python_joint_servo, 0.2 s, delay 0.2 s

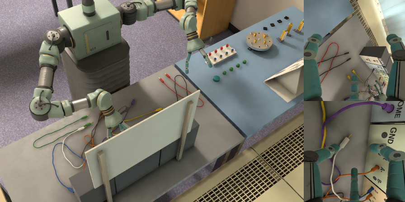R joints 75 40 -92 120 63 -89 140, 548 -134 908, 61 11 -79, 73 -48 49, 75, tips 0 -46 147, 40 23 146, -40 23 147. L joints 83 82 -71 127 87 -75 -115, 509 381 1099, 73 -9 -67, 67 -6 74, 142, tips 0 82 147, 71 -41 147, -71 -41 147. Torso joints 380. Base. Camera 1300 -538 2317, -49 37 -79, 57 82 3
right.servo_j([1.308, 0.700, -1.607, 2.094, 1.098, -1.550, 2.449])
right.gripper.move(0.075)
right.move_thumb(0.000, -0.046, 0.147)
right.move_index(0.040, 0.023, 0.146)
right.move_middle(-0.040, 0.023, 0.147)
left.servo_j([1.455, 1.431, -1.232, 2.220, 1.517, -1.314, -2.001])
left.gripper.move(0.142)
left.move_thumb(0.000, 0.082, 0.147)
left.move_index(0.071, -0.041, 0.147)
left.move_middle(-0.071, -0.041, 0.147)
torso.move(0.380)
base.move(0.000, 0.000, 0.000)

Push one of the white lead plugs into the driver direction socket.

right.servo_j([1.254, 0.695, -1.614, 2.068, 1.028, -1.516, 2.438])
right.gripper.move(0.076)
right.move_thumb(0.000, -0.046, 0.146)
right.move_index(0.039, 0.023, 0.147)
right.move_middle(-0.039, 0.023, 0.147)
